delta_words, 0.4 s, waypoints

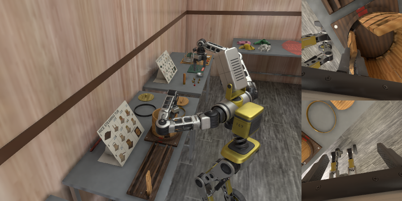R 381 715 1773, 0 100 0, 77 0 64, 110. L 114 940 1355, -1 100 0, -52 0 85, 10. Base. Camera 1117, -2 50 87, 100 4 0

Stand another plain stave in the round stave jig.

L down 11 close 10
